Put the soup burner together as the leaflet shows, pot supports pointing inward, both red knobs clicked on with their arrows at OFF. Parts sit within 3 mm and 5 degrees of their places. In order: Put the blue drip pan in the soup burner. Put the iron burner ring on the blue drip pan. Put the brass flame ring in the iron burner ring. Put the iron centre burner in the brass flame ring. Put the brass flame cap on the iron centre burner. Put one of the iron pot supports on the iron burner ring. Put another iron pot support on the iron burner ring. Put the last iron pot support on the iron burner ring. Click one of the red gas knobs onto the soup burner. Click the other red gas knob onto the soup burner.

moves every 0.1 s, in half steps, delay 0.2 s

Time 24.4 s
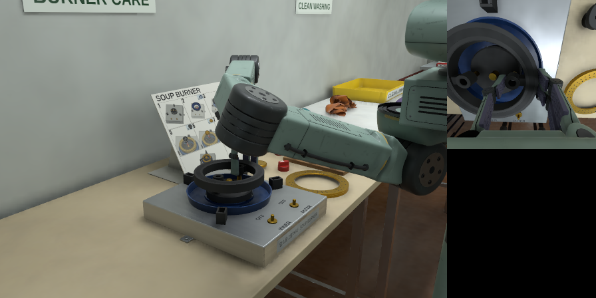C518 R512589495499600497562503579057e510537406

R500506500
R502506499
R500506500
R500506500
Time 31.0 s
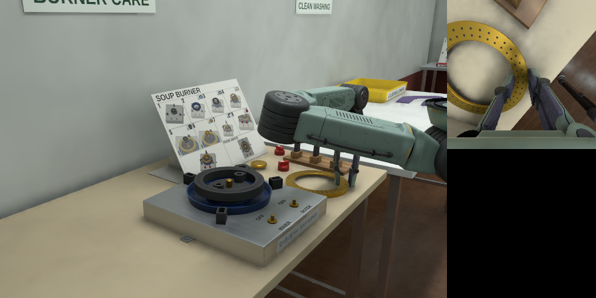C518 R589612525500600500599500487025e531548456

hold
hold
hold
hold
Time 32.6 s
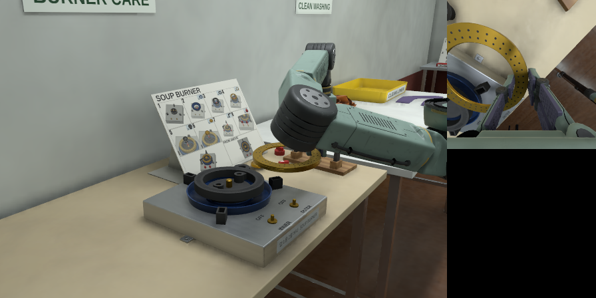C518 R560582508502600500600498499025e535541425

R386482432499488503500e537486432
R389490433499488506500
R400508442498490504500e524498459
R418526452498494504500e524490466
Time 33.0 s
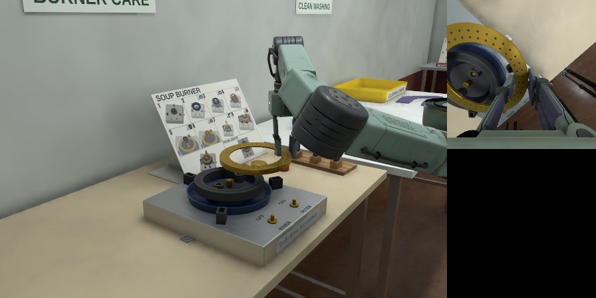C518 R537578494502600500600498507025e542539408

R451532472499496503500e515496479
R479530489e507502489
R494518499e501504497
R500506500
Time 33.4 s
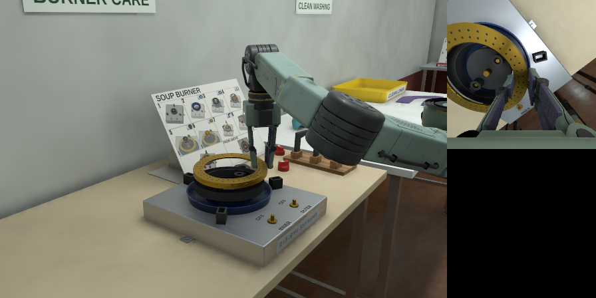C518 R523583486502600500599498511025e546539401

hold
R500498500499500503500
R500498500498500504500
R500502500493500504500
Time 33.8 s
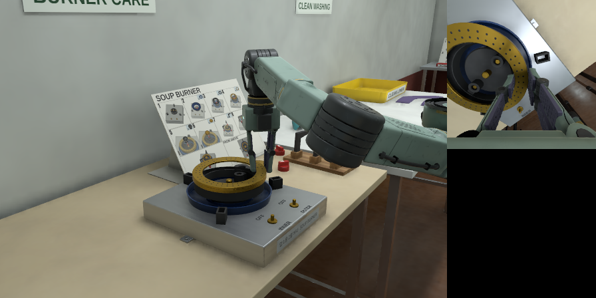C518 R522585486501600500599499511025e546540401

R501506502492500505500
R499510503493500504500
R501510502495500503500
R500510500
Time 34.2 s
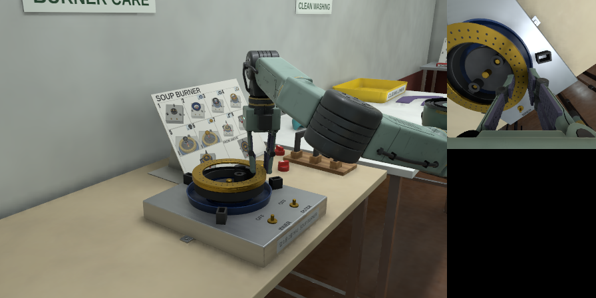C518 R522586486499600496599501512025e546539402

R500508500
R500508500
R500508500
hold
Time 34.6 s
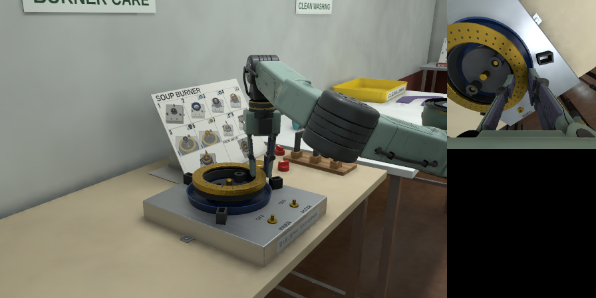C518 R522588486499600494599502512025e545539403

hold
hold
R500498500
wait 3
R500500500500500500512
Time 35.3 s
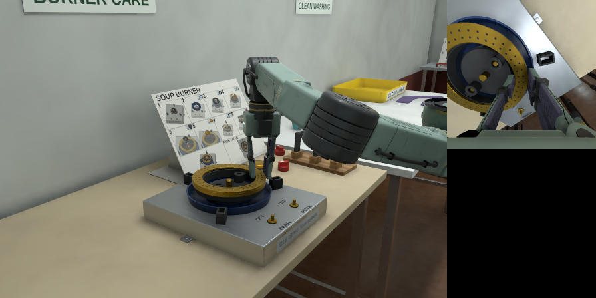C518 R522589486499600494599502512025e545539403

hold
hold
hold
hold
hold
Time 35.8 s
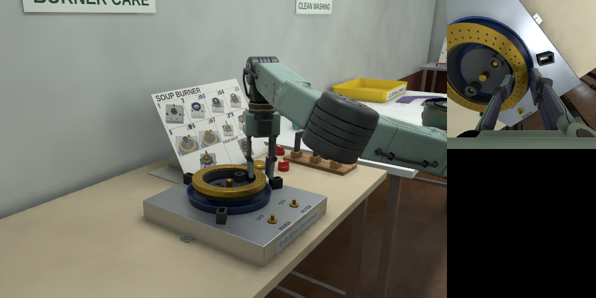C518 R522589486499600494599501512037e545539403

R499484503500500500527
R499470513
R493466549
R487476591502500499500
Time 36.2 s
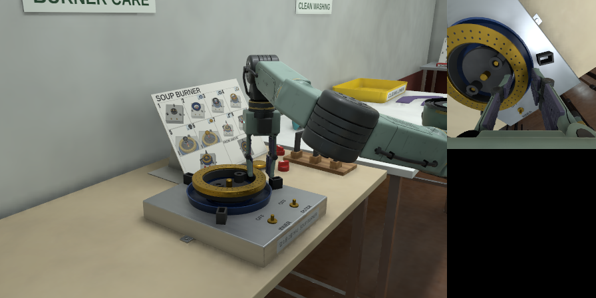C518 R522587487499600494599502512040e545539403

R482496618
R481510628503500501500
R483520627506500501500
R483526627506500501500
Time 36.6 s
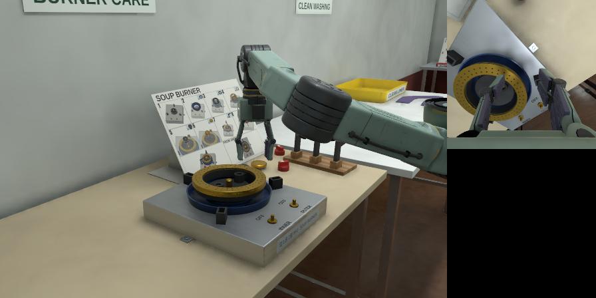C518 R519584506500600495599501512064e539535418

R480534626506500501500
R482544622506498501500
R486554601
R488560578504500502500
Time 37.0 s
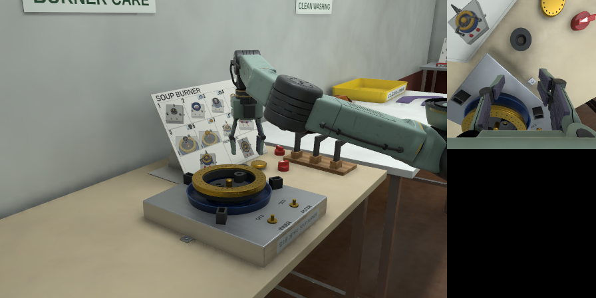C518 R516589532500600498599500512064e533538443

R493554545
R496540519
R498522501503500501500
hold
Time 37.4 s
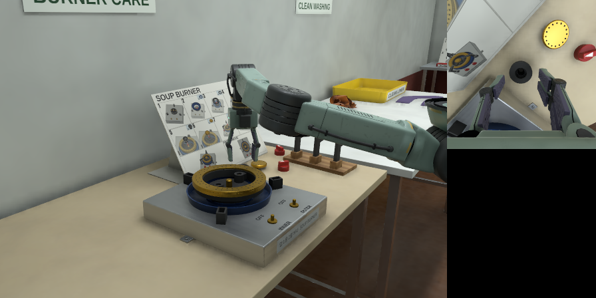C518 R514600546500600499599500512064e532544458

hold
hold
R498512501
R498526501
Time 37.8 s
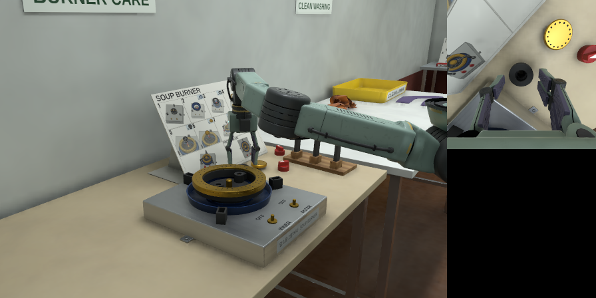C518 R514602546500600500599500512064e531546457

R498530501
R500524500
R500514500
hold
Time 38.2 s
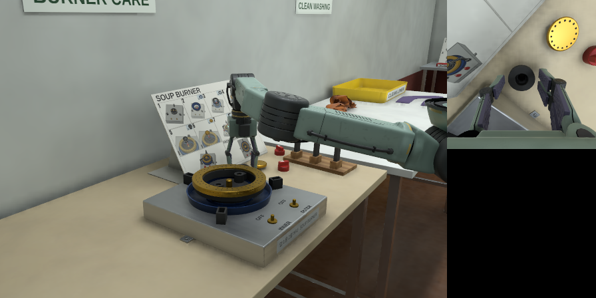C518 R514607546500600500599500512064e531548457

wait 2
R500498500500500500460
R500500500500500500460
R500500500500500500460
R500500500500500500460
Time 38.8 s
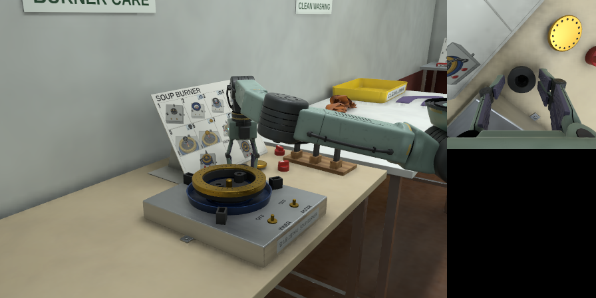C518 R514608546500600500599500512063e531548457

R500500500500500500460
R500500500500500500490
R500500500500500500490
R500500500500500500490
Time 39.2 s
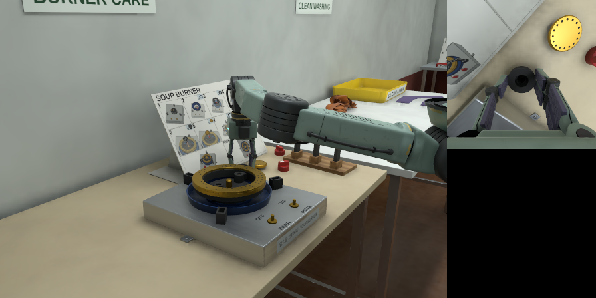C518 R514608546500600500599500512051e531548457

hold
hold
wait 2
R500484500
R499464498500498500500
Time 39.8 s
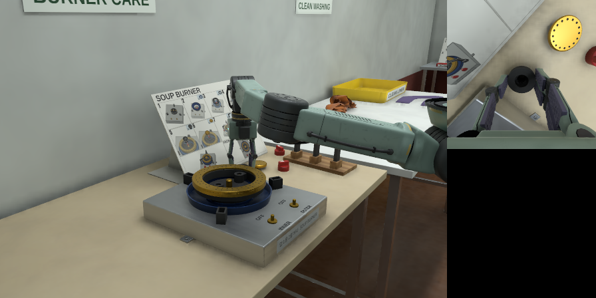C518 R514608546500600500599500512050e531548457

R499432487500496500500
R494410468500494500500
R490400440500492500500
R485410412500488500500
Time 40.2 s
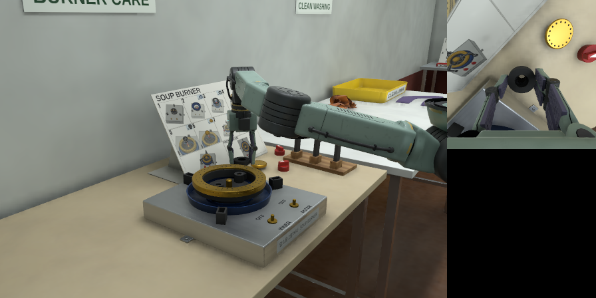C518 R513598544500600500599500514050e531545457

R482430393499486498500
R479448383499486498500
R478460375499486498500
R478468372499486498500
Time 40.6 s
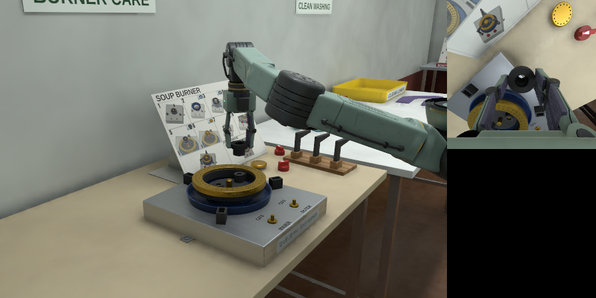C518 R510581526500600500597500522050e534536442

R480476371499486498500
R479488373499486498500
R480506385500488500500
R484524406498492501500
